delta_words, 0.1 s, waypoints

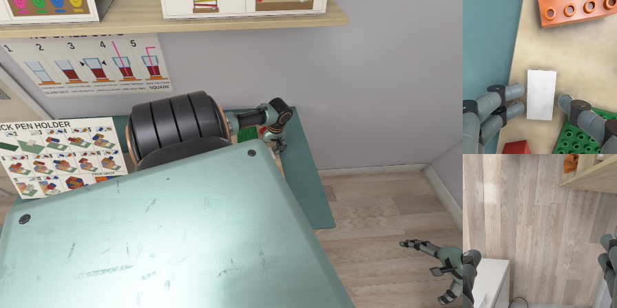R 551 696 73, -2 100 3, -23 -4 97, 126, tips 0 -75 146, 12 74 147, -12 74 147. L 166 751 529, 2 100 0, -97 2 -26, 37, tips 0 29 145, 12 -25 146, -12 -25 146. Base. Head 71 55. Camera 1581, 0 83 57, 100 0 0

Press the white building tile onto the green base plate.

R right 0i500500500m500500500 L down 3 tipaway 0 open 2t500499500i500498501m500497501 B500500500 E499500
